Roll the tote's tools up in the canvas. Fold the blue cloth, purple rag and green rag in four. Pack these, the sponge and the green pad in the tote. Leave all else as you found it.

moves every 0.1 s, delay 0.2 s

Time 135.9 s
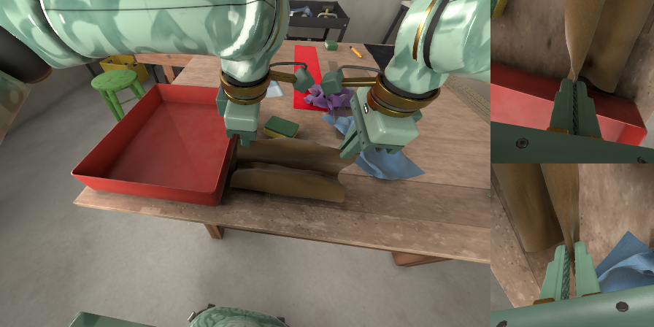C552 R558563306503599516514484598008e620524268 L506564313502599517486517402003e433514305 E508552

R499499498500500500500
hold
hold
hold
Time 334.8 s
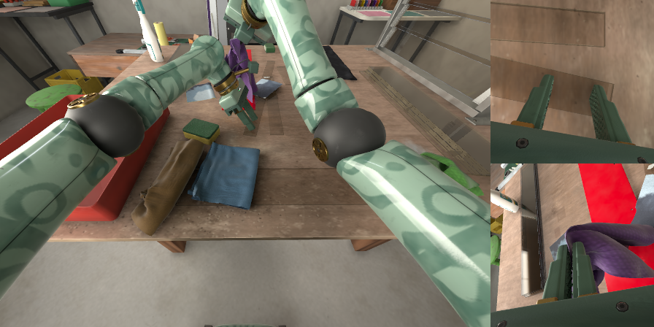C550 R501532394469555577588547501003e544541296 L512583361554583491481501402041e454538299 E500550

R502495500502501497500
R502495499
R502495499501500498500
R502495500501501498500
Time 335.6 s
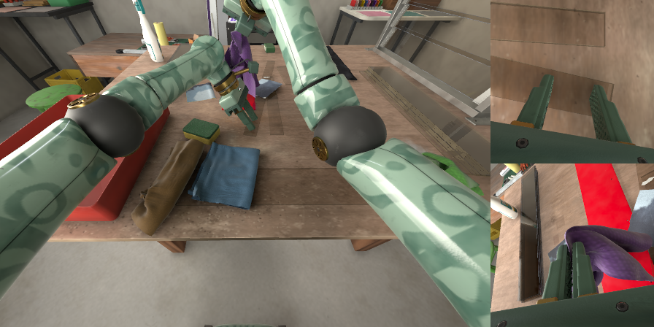C550 R502528393474553581591542501003e544541296 L512583361554583491481501402041e455538299 E500550

R502495500501501498500
R502494500502500498500
R502494499502500498500
R502495499501501498500
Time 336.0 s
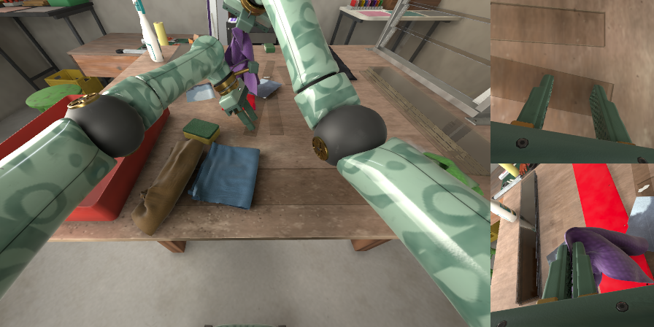C550 R503525392477552582592539501003e544540296 L512583361554583491481501402041e455538299 E500550

R502495499501501497500
R502495500502501497500
R502494500502501498500
R502494499502501498500
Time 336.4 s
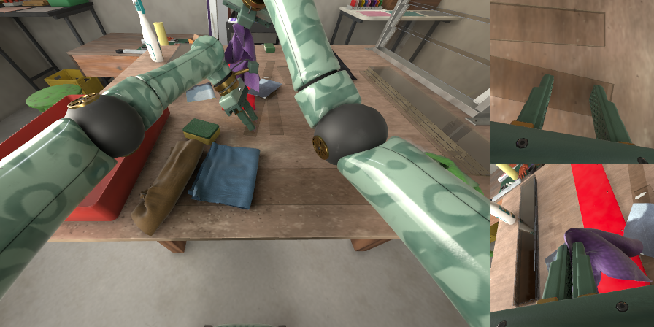C550 R504523391480551584593536501003e544540296 L512583361554583491481501402041e455538299 E500550

R502494499
R502495499501501498500
R502495500501501498500
R502495499502501498500
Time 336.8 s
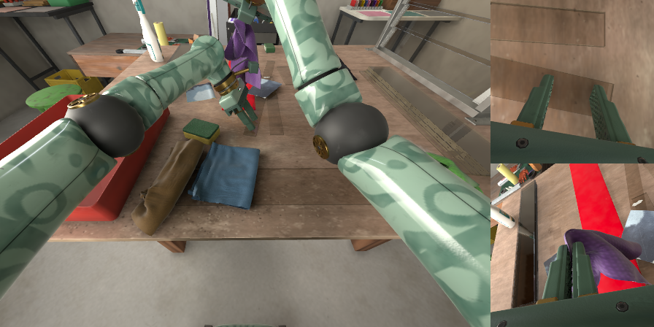C550 R505520391482549585594534501003e544539296 L512583361554583491481501402041e455538299 E500550

R502495499502500498500
R502495500502500498500
R502494500501501498500
R502494499501501498500
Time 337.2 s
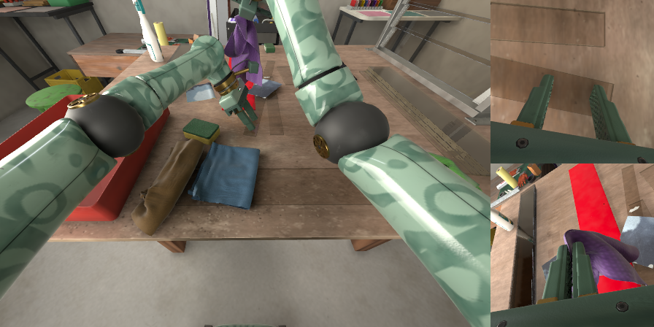C550 R506518390484547587595530501003e544539296 L512583361554583491481501402041e455538299 E500550

R502494499502501498500
R502495500502501497500
R502495500
R501497499501500499500
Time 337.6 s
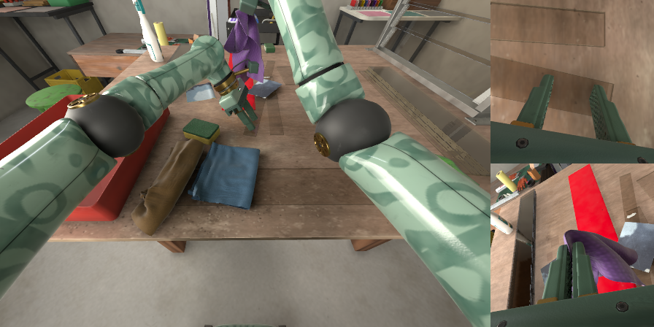C550 R507515390487546588596528500003e544538296 L512583361554583491481501402041e455538299 E500550

hold
hold
R500500501
hold
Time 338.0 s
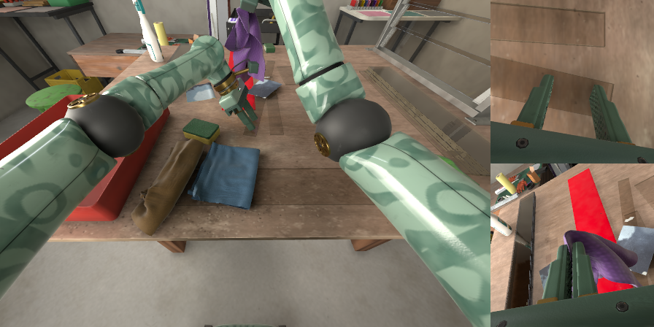C550 R507514390488545588596526500003e544538296 L512583361554583491481501402041e454538299 E500550

hold
hold
hold
hold
hold
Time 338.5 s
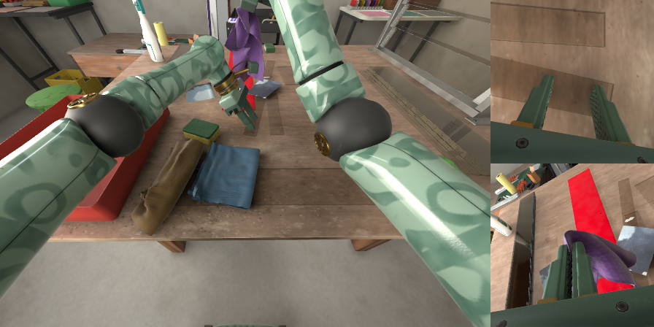C550 R507514390488545588596526500003e544538296 L512583361554583491481501402041e454538299 E500550

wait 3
L500505498
L500504498
L500503499
L500502499
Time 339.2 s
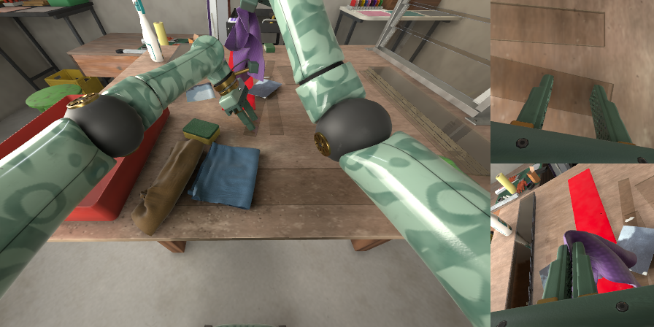C550 R507514390488545588596526500003e544538296 L512582360554584491482501402041e454538299 E500550

L500501498
hold
hold
L500501499
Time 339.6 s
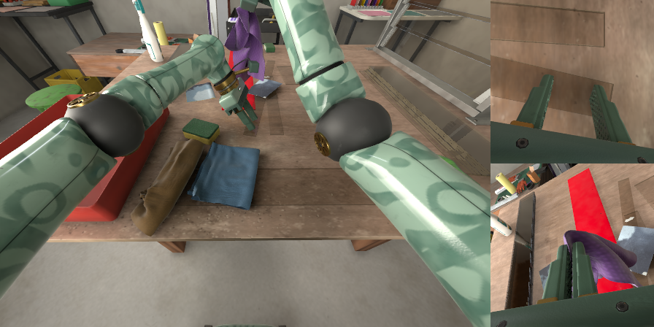C550 R507514390488545588596526500003e544538296 L512582360554584490482500402042e455538299 E500550

L502501499
L504501499
L506501499500499500500
L506501499
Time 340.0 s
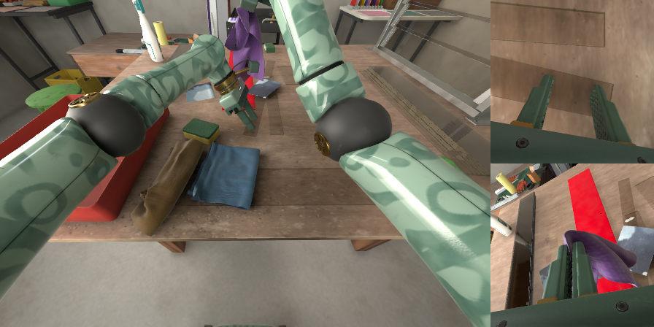C550 R507514390488545588596526500003e544538296 L512582360554584490482500402041e455538299 E500550

L505501499500498500500
L506501499
L506501499
L506501499499499500500
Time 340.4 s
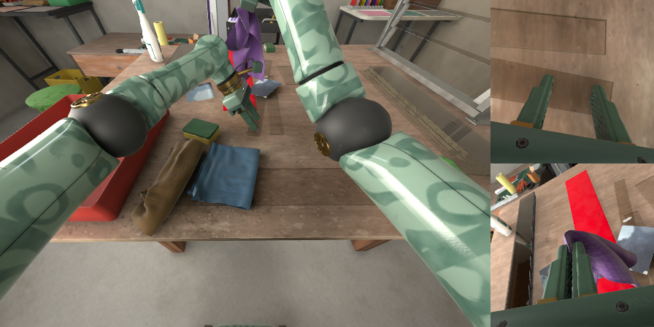C550 R507514390488545588596526500003e544538296 L515582360554584492484501401041e456538298 E500550

L506501499
L506501499500499500500
L506501499500499500500
L506501499500498501500
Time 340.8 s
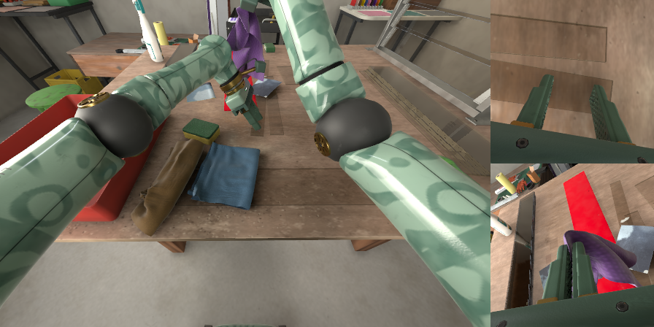C550 R507514390488545588596526500003e544538296 L517582360554584492485500401041e459537298 E500550

L506500499
L506500499500499500500
hold
L502501499
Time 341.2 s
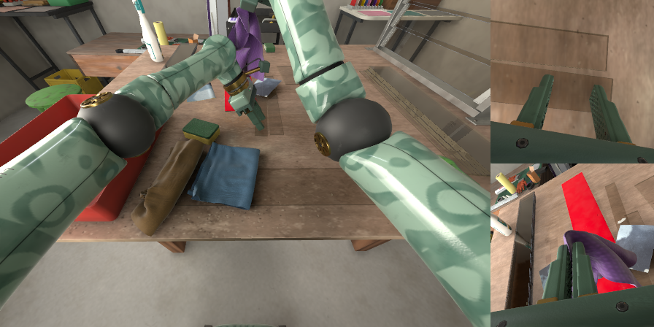C550 R507514390488545588596526500003e544538296 L519582360554584494487501401041e460537298 E500550

hold
hold
hold
hold
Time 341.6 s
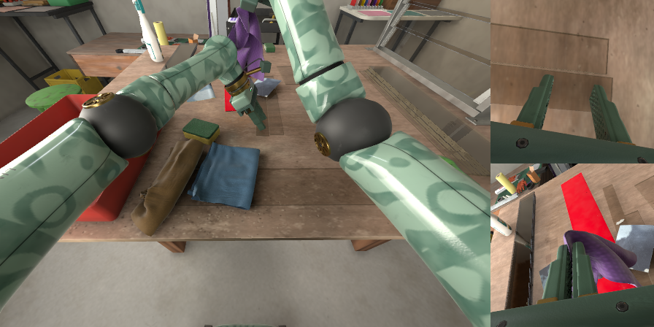C550 R507514390488545588596526500003e544538296 L520582360554584494487501401041e460537298 E500550

hold
hold
hold
hold
hold
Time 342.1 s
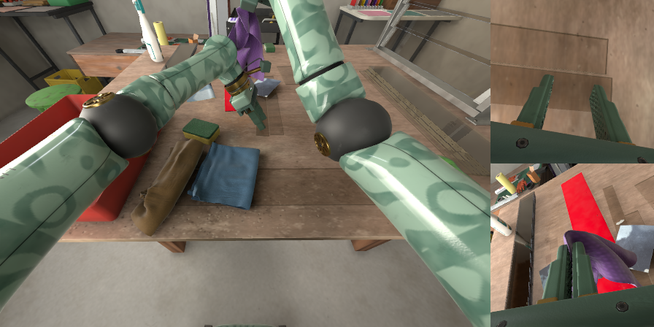C550 R507514390488545588596526500003e544538296 L520582360554584493487500401041e460537298 E500550

hold
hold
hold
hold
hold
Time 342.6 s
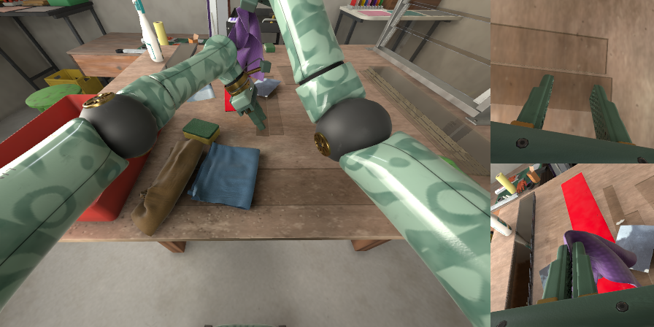C550 R507514390488545588596526500003e544538296 L520582360554584493487500401041e460537298 E500550

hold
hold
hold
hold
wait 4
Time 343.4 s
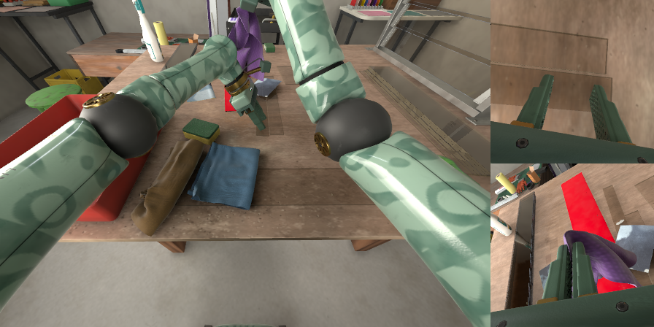C550 R507514390488545588596526500003e544538296 L520582360554584493487500401041e460537298 E500550

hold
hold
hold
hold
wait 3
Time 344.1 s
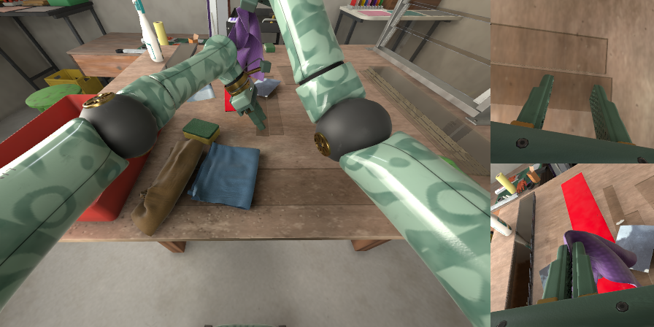C550 R507514390488545588596526500003e544538296 L520582360554584493487500401041e460537298 E500550

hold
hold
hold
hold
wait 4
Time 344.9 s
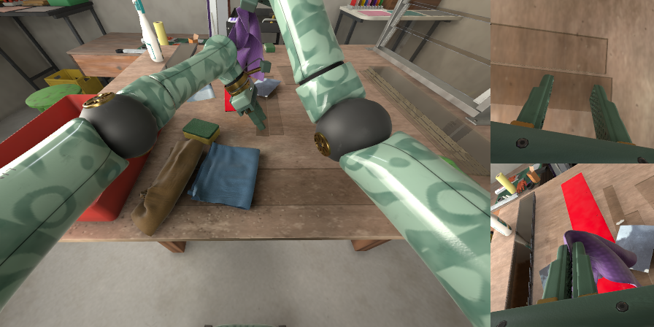C550 R507514390488545588596526500003e544538296 L520582360554584493487500401041e460537298 E500550

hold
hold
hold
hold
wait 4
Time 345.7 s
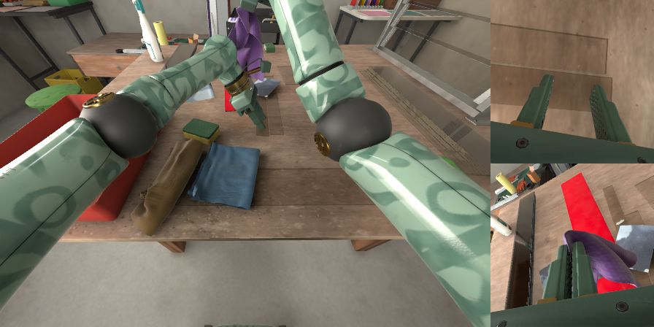C550 R507514390488545588596526500003e544538296 L520582360554584493487500401041e460537298 E500550

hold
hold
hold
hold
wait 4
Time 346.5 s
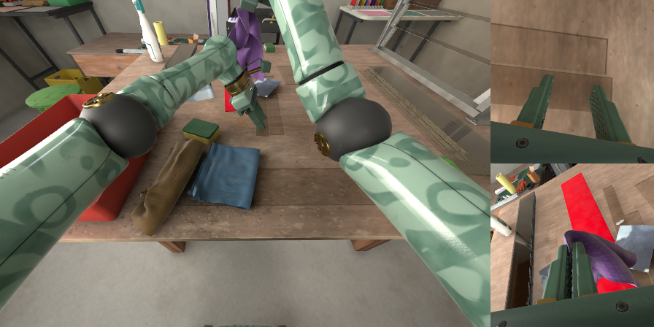C550 R507514390488545588596526500003e544538296 L520582360554584493487500401041e460537298 E500550

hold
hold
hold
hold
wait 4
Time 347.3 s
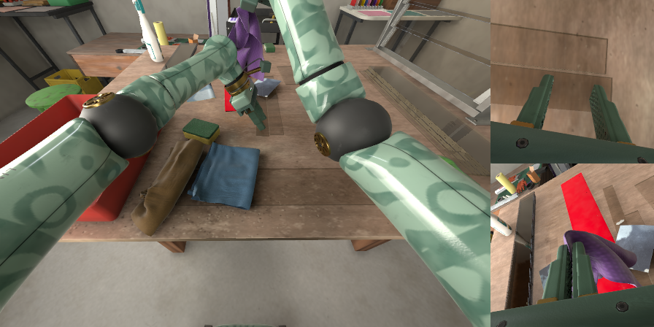C550 R507514390488545588596526500003e544538296 L520582360554584493487500401041e460537298 E500550

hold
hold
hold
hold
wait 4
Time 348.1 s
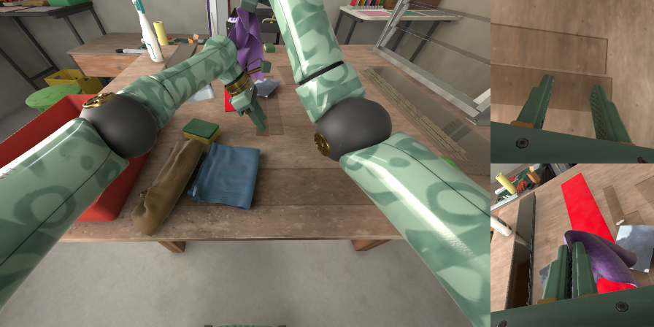C550 R507514390488545588596526500003e544538296 L520582360554584493487500401041e460537298 E500550

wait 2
L500503500
L500504500
hold
L500504500
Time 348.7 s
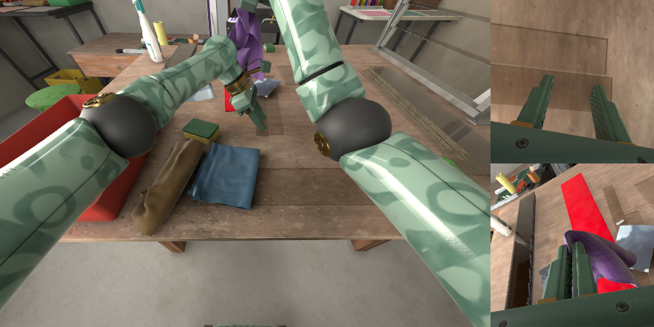C550 R507514390488545588596526500003e544538296 L520582360554584493487500401041e460537298 E500550

L500505500
hold
hold
hold
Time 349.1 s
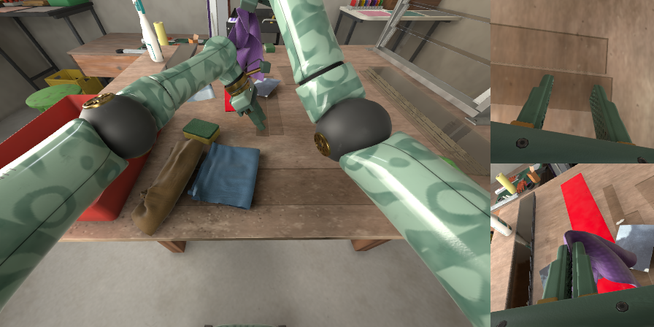C550 R507514390488545588596526500003e544538296 L520582360555584494487501401041e460538298 E500550

L500505499499501501500
L501505499499502501500
hold
L501505499499502501500
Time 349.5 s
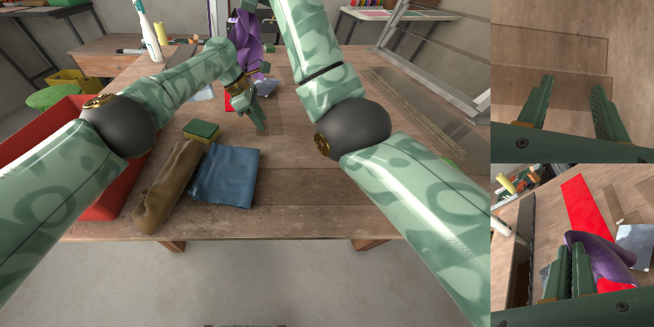C550 R507514390488545588596526500003e544538296 L520582361554584494487501401041e461538298 E500550

L501505499499502500500
L501505498499502500500
L500506497499502501500
hold
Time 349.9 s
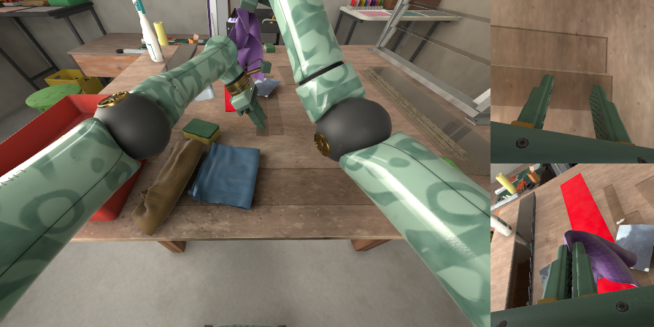C550 R507514390488545588596526500003e544538296 L520582361554584492484501401041e467536296 E500550

L501505497499501501500
hold
hold
hold
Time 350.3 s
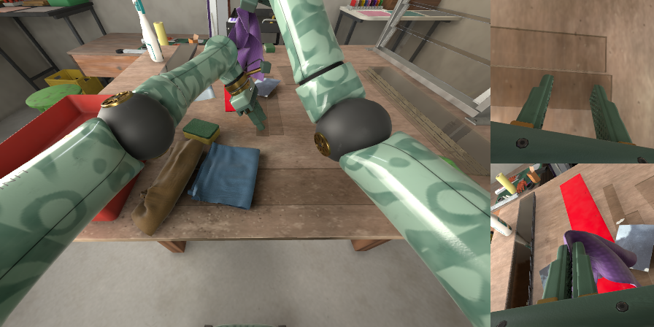C550 R507514390488545588596526500003e544538296 L520582361554584492483501401042e468536296 E500550

hold
hold
hold
hold
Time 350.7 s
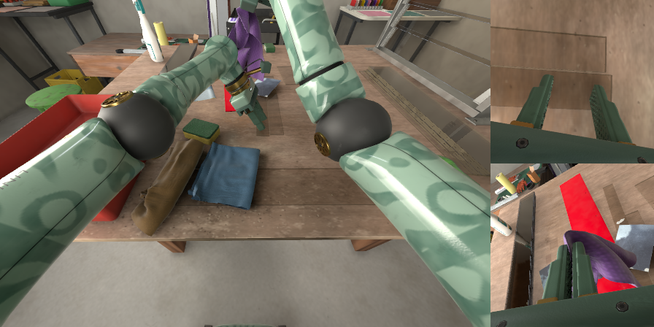C550 R507514390488545588596526500003e544538296 L520582360554584492483501401042e468536296 E500550

hold
hold
hold
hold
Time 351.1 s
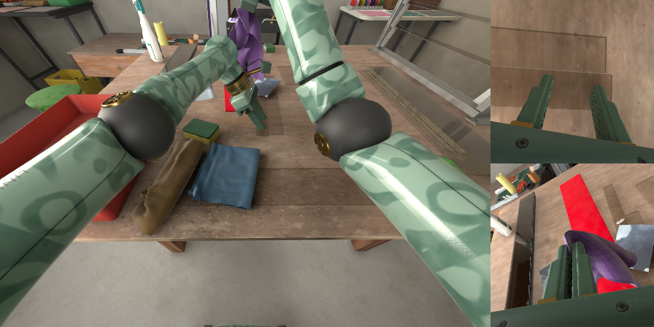C550 R507514390488545588596526500003e544538296 L520582360554584492483501401042e468536296 E500550

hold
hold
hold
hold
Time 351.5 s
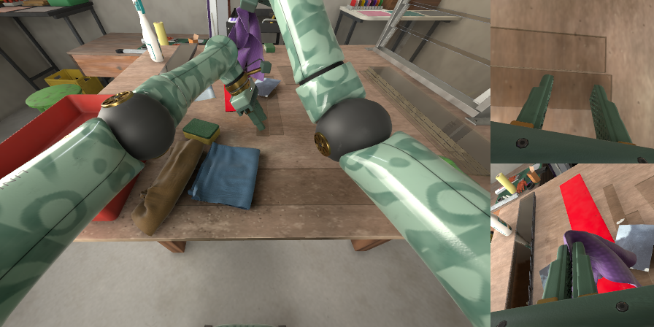C550 R507514390488545588596526500003e544538296 L520582360554584492483501401042e468536296 E500550

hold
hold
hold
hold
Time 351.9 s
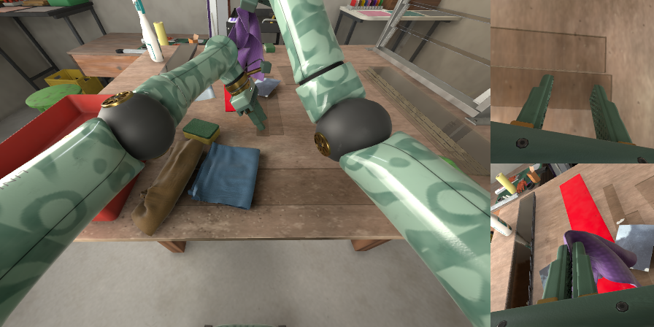C550 R507514390488545588596526500003e544538296 L520582360554584492483501402042e468536296 E500550

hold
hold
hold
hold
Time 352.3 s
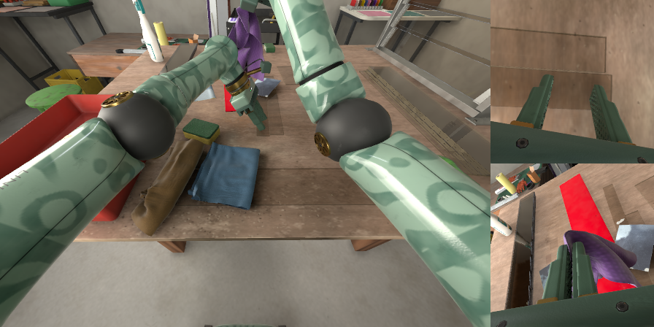C550 R507514390488545588596526500003e544538296 L520582360554584492483501402042e468536296 E500550

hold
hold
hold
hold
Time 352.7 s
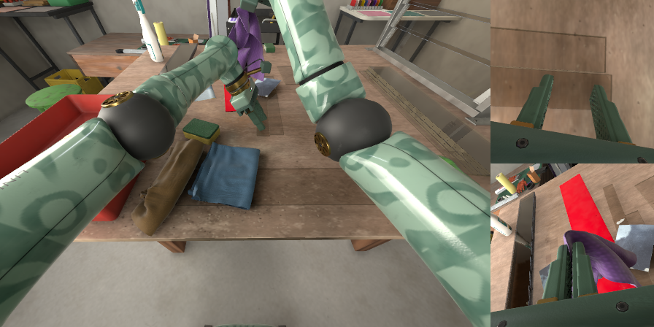C550 R507514390488545588596526500003e544538296 L520582360554584492483501402042e468536296 E500550

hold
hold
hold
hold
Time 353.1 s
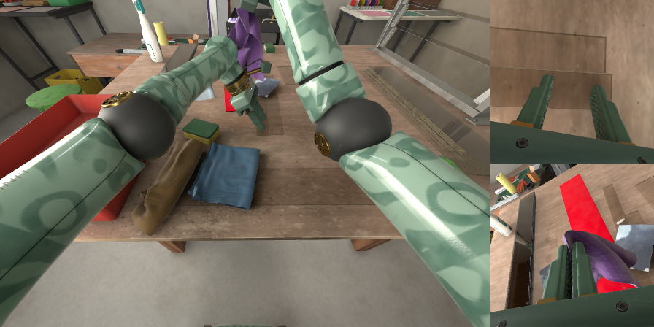C550 R507514390488545588596526500003e544538296 L520582360554584492483501402042e468536296 E500550

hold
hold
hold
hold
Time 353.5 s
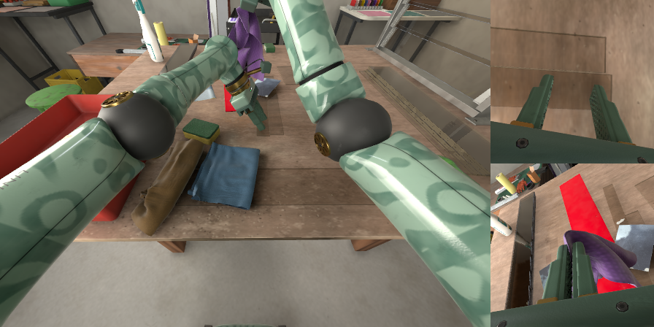C550 R507514390488545588596526500003e544538296 L520582360554584492483501402042e468536296 E500550

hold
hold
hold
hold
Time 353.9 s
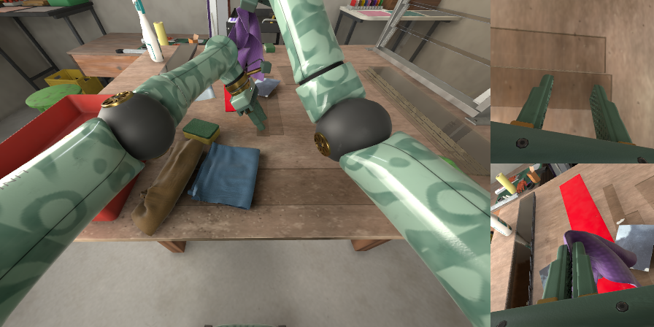C550 R507514390488545588596526500003e544538296 L520582360554584492483501402042e468536296 E500550

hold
Re507496502
Re516492505
Re522488506
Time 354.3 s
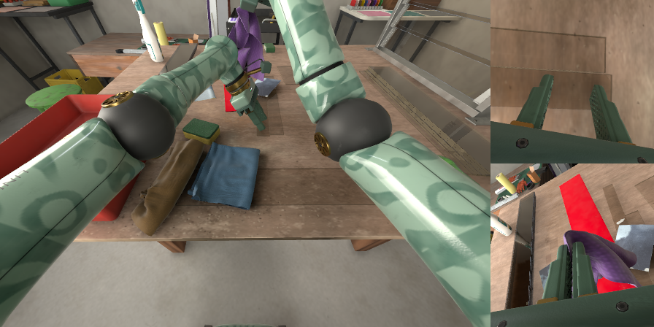C550 R507514390487545588596526500003e544538296 L520582360554584492483501402042e468536296 E500550

R500501500e523485505
Re522483504
R500501500e521481502
R500501500499499499500e519479501
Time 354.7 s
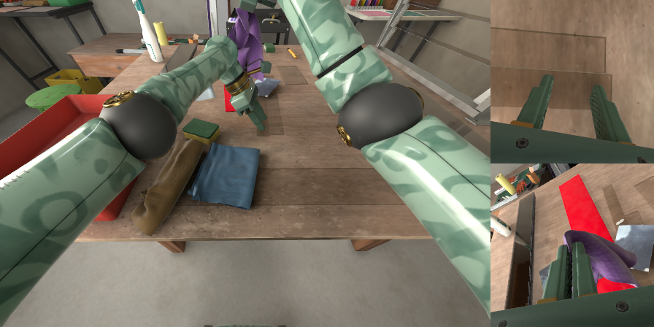C550 R507514390488545589597526500003e552534298 L520582360554584492483501402041e469536296 E500550

Re517477499
Re516476498
R501501500e514475497
R500501500e512475495
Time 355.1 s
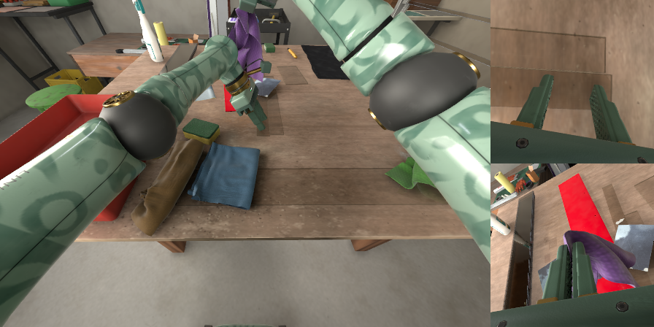C550 R507514390488545588597525500003e560525298 L520582360554584491483501402041e469536296 E500550

R500501500e509474494
Re506474493
Re503475492
R501500500499500500500
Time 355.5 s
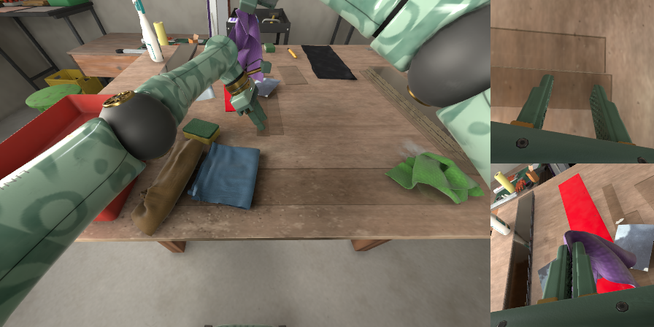C550 R507514390488545589597526500003e565512296 L520582360554584491483501402041e469536296 E500550

hold
hold
hold
hold
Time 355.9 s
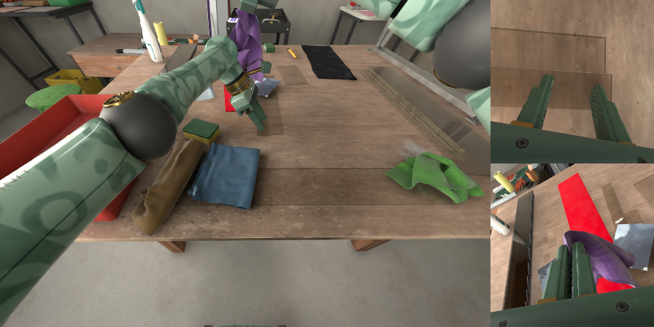C550 R507514390488545588597526500003e565509295 L520582360554584491483501402041e469536296 E500550

hold
R502500500 L498498499
R506500499 L496490498e477499505
R512500495500499498500 L491480494500499501500e453498512
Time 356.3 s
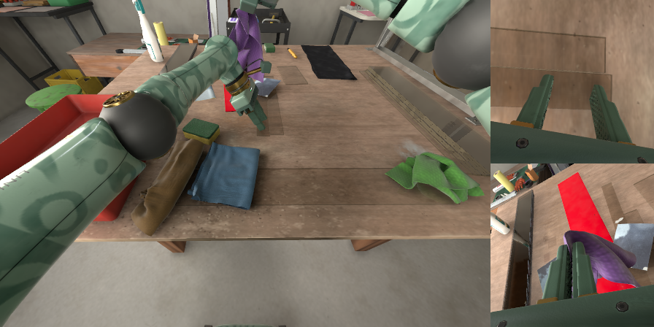C550 R507514390488546588597526500003e565509295 L520582360554584491483501402042e469536296 E500550

R515498490499497496500 L486475490500499502500e449495508
R517498487498494491500 L485476488501499502500
R518499486497492488500e521492495 L486481488501498503500
R520499484496491486500 L485483487501498504500
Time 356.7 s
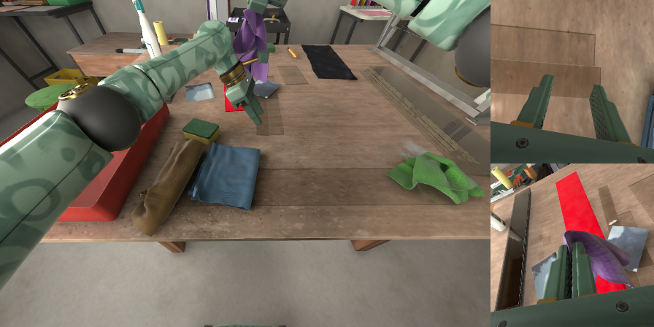C550 R513514386487547587598520504003e573508294 L515574357552585492484501401041e451534299 E500550

R522498481496491485500 L483482485501498505500
R523498480496490485500 L483482484500498505500
R523499481495490485500 L483483485500498504500
R523499482495491485500 L483482485501498504500
